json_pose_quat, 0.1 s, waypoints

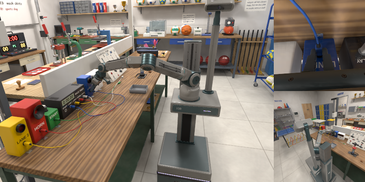R 209 -739 62, -1 -55 -84, 100 0 -1, 13. Base. Camera 1436 -24 618, -89 -25 -39, -26 97 -4
{"arm": {"position": [0.209, -0.739, 0.062], "rotation": [0.198, 0.676, 0.679, -0.207], "gripper": 0.013}, "base": [0.000, 0.000, 0.000]}

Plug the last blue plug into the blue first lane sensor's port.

{"arm": {"position": [0.210, -0.749, 0.061], "rotation": [0.203, 0.677, 0.675, -0.211], "gripper": 0.000}, "base": [-0.001, 0.000, -0.001]}
